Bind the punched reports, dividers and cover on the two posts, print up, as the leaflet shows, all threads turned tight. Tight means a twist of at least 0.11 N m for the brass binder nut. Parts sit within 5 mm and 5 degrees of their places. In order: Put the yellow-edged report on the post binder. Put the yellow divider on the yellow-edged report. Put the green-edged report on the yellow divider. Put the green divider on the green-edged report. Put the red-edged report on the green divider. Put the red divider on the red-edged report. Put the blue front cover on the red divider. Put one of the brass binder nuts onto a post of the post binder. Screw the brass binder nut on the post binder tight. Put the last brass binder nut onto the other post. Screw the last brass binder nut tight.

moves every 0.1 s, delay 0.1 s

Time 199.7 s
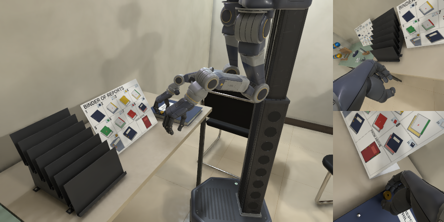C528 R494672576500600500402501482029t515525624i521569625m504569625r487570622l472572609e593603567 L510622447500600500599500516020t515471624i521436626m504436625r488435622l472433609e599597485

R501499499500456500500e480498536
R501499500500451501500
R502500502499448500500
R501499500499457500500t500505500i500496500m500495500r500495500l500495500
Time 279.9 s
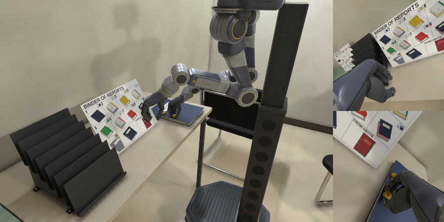C528 R514672565500600500415500553016t515531624i521562625m504563625r487556621l473558609e614602553 L488622471500600500598500481020t515471624i521436626m504436625r488435622l472433609e584596476

R500500500500542499500
R500500501500547499500e451499530
R501500501500551500500t502512497i499490497
R501500502500554500500t502511497i499491497
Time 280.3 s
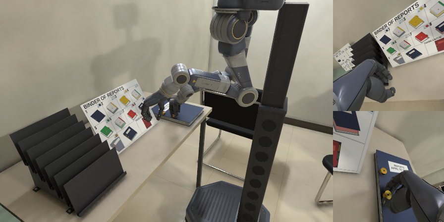C528 R513672565500600500464500593016t515531624i522561625m503563625r487556621l473558609e599603563 L488622471500600500598500481020t515471624i521436626m504436625r488435622l472433609e584596476

R501499501500555500500i499492498m501496499
R502499500499544499500t501511497i499494498m501497499
R501499499499523499500
Rt501509497
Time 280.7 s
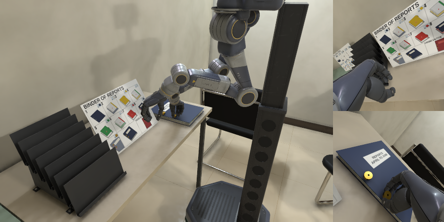C528 R513671565500600500532500595017t515530624i521561626m504563625r487556621l473558609e576598564 L488622471500600500598500481020t515471624i521436626m504436625r488435622l472433609e585596476

Rt501508498
hold
Rt500505499i500496499m500498499
R501499499500497500500t500501500i500499500m500499500
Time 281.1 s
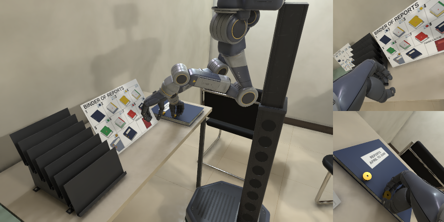C528 R513671565500600500534500594017t516530624i521562626m504563625r487556621l473558609e574597563 L488622471500600500598500481020t515471624i521436626m504436625r488435622l472433609e585596476

R501499499500495500500t500499500i500501500m500502500r500502500l500502500
R501500499500495500500t500498500i500503500m500503500r500503500l500503500
R501500499500487501500t500496500i500504500m500504500r500504500l500504500
R501500500499468501500t500496500i500506500m500504500r500508500l500508500
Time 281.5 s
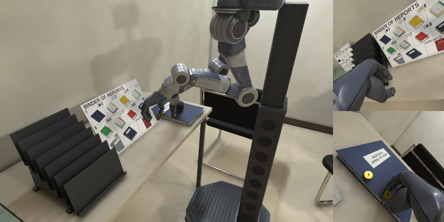C528 R513672565500600500522500597023t516528624i522565626m504566626r487559621l473561609e577598564 L488622471500600500598500481020t515471624i521436626m504436625r488435622l472433609e585596476

R502500500499454500500i500504500r500510500l500508500
R502500499500449500500t499499500l500508500
R502499498501449501500
R501499498500452501500
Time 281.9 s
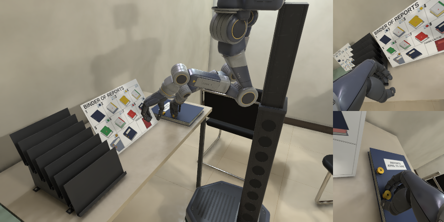C528 R514672565501600499461501592029t515525624i521569626m504569626r487569621l473570609e594602565 L488622471500600500598500481020t515471624i521436626m504436625r488435622l472433609e584596476

R501499498500456501500
R501499500501462501500
R501500501501467501500
R501500501500469501500
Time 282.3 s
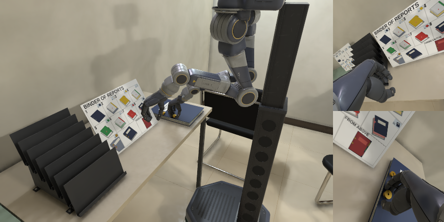C528 R514672564501600500414501552029t515525624i521569626m504569626r487569621l473571609e612602554 L488622471500600500598500481020t515471624i521436626m504436625r488435622l472433609e584597475

R502500501500470500500
R502499501501470500500
R501499500501470501500
R501499500500469501500
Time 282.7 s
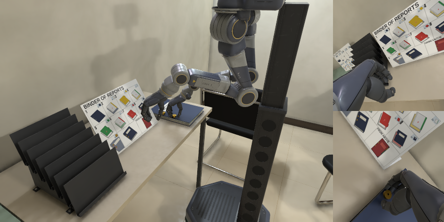C528 R514672565501600500400501509029t515525624i521569626m504569626r487569621l473571609e614602551 L488622471500600500598500481020t515471624i521436626m504436625r488435622l472433609e584597475

R501500500500466500500
R501499499500463500500
R501499499500459500500
R501500500500453500500
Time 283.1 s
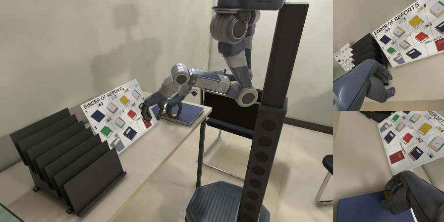C528 R514672565501600501409501458029t515525624i521569626m504569626r487569621l473571609e609603555 L488622471500600500598500481020t515471624i521436626m504436625r488435622l472433609e584597476

R501499501499449500500
R501499501499448500500
R502499501500457500500t500505500i500493500m500494500r500496500l500495500
R502499500500476500500
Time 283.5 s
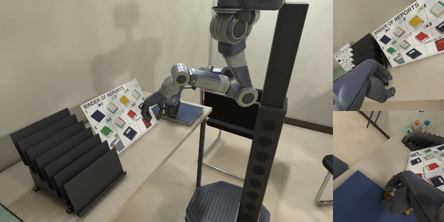C528 R514671565500600500461500408029t515525624i521569626m504569626r487569621l473571609e593602566 L488622471500600500598500481020t515471624i521436626m504436625r488435622l472433609e584597476

R502500500500490500500t500505500m500494499r500496500l500495500
R502500499500495500500t500502499i499497499m500499499r500493500l500495500
R501500499500499500500t501507498i499495498m500498499r500493500l500494500
R501500499500506500500t501511497i499493498m500497499l500495500
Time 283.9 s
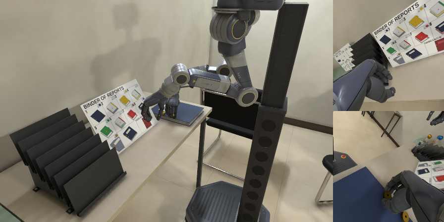C528 R515671565500600500477500403019t515529624i521562626m504564625r487562621l473564609e587600571 L488622471500600500598500481020t515471624i521436626m504436625r488435622l472433609e585596476

R500500499500517500500t501511497
R500499499500529500500t501511497r500498500
R500499499501540500500t501512497i500494498m500497499l500499500
R500500499501548500500t502514496i500493498m500496499
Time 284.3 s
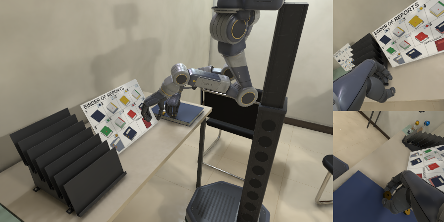C528 R514672565500600500440500420017t515530624i521561625m504563625r487557621l473560609e597602563 L488622471500600500598500481020t515471624i521436626m504436625r488435622l472433609e585596476

R500500499500550500500t501512497i500494498
R500499499500545500500t502513497i500493498
R500500500501540500500t502514496i499492497
R500500500500537500500m500495498
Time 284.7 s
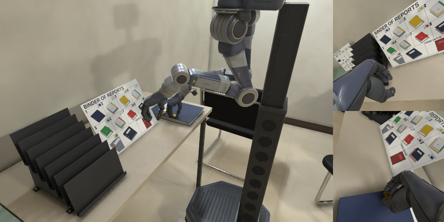C528 R514672565501600500405501469016t515531624i522562625m504563625r487557621l473559609e608603555 L488622471500600500598500481020t515471624i521436626m504436625r488435622l472433609e584597476

R501500500500533501500t501512496
R501500500500531500500t501509497i500494498m501496498
R501500500500530500500t500506498i500495499m501497499e503499495
R501500500500530500500t501508498i500494499m500496499
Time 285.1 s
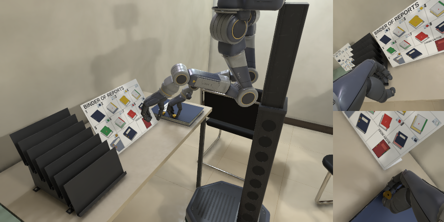C528 R514672564501600500402501518017t515531624i521562625m504564625r487557621l473559609e615602552 L488622471500600500598500481020t515471624i521436626m504436625r488435622l472433609e584597475

R501500500500531500500t501512497i499492498m500495498
R501500500500531500500t501510497
R501500500500533500500t501511497
R501500500500538499500t501509498i500493498
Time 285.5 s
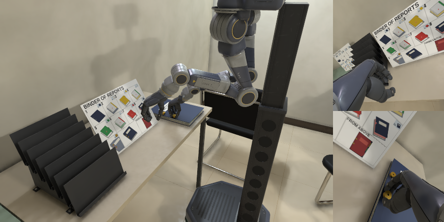C528 R514672564500600500424500565016t515532624i521562626m504564625r487557621l473559609e611602555 L488622471500600500598500481020t515471624i521436626m504436625r488435622l472433609e584596476

R501500501500543500500t501510497i500492497
R501500501500548500500t501511497
R501500502500552500500
R502499502500555499500t502512497i499492498
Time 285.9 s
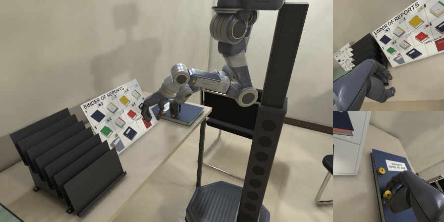C528 R513672565499600500483500599016t515531624i522561625m504563625r487557621l473559609e589601566 L488622471500600500598500481020t515471624i521436626m504436625r488435622l472433609e584596476

R502499501500553499500t502514496
R502499500499534500500
R502499499499513500500t501514496m500495499r500499500l500499500
Rt501510497i499493498
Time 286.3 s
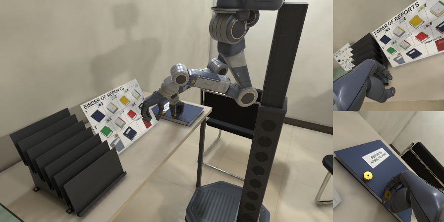C528 R513672565500600500534500594016t515531624i522562626m504563625r487557621l473559609e574597564 L487622471500600500598500481020t515471624i521436626m504436625r488435622l472433609e585596476

hold
Rt500507498i499494498m500496498
R502500499500498500500t499503499i500498499m500499499
R502500499500496500500t499500500i500501500m500501500r500501500l500501500
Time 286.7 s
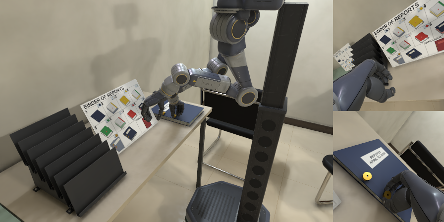C528 R513672565500600500535500594017t516531624i521562626m504563625r487556621l473558609e574596564 L488622471500600500598500481020t515471624i521436626m504436625r488435622l472433609e585596476

R502499500500495500500t499498500i500502500m500502500r500503500l500503500
R502500500499492500500t499497500i500503500m500504500r500504500l500504500
R501500500499477500500t499496500i500504500m500505500r500505500l500505500
R501500501500459500500t500496500i500505500r500510500l500511500
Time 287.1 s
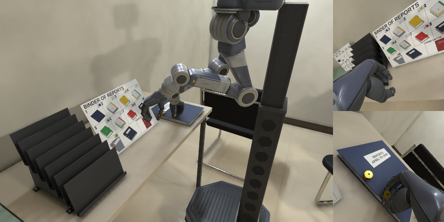C528 R513672565500600500523500597023t515528624i522566626m504567625r487559621l473562609e576597565 L488622471500600500598500481020t515471624i521436626m504436625r488435622l472433609e585596476

R501500499500450501500r500509500l500508500
R502500498500448501500i499501500l500506500
R501499497500451501500
R500500497500455501500
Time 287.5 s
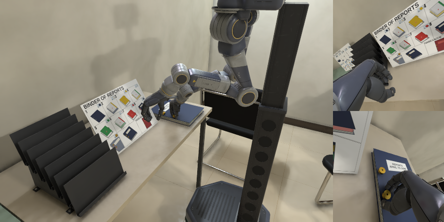C528 R514672565501600499445501584030t515525624i521569626m504569625r487569621l473571609e603603562 L488622471500600500598500481020t515471624i521436626m504436625r488435622l472433609e584596476

R500500499500460501500i500499499
R501499500500465501500m500499500
R501499501500468501500
R501499501501469501500
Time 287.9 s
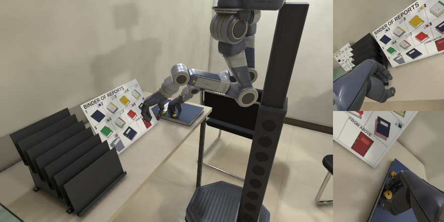C528 R514672564501600499410501543029t515525624i521568625m504569625r487569621l473571609e614602552 L488622471500600500598500481020t515471624i521436626m504436625r488435622l472433609e584597475

R502500501501470501500
R502499501500470500500
R501499500500470500500
R501500499500468500500
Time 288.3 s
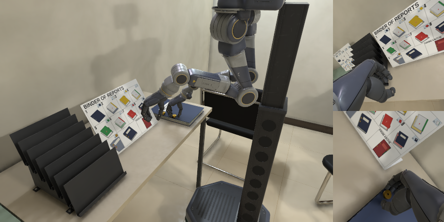C528 R514672565501600500400501505029t515525624i521568625m504569625r487569621l473571609e614602551 L488622471500600500598500481020t515471624i521436626m504436625r488435622l472433609e584597475

R501500499500464500500
R501499500500461501500
R501499500500457501500
R501499500500452500500
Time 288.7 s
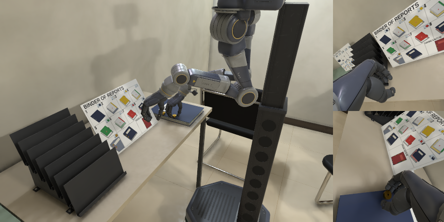C528 R514672565500600500417500445029t515525624i521568625m504568625r487569621l473571609e605603558 L488622471500600500598500481020t515471624i521436626m504436625r488435622l472433609e584596476

R501499500500448500500
R501499501500449500500t500502500i500499501m500497500r500498500l500498500
R501499501500464500500t500505500i500497501m500495500r500496500l500495500
R502500500500483500500i500496500m500495500r500496500
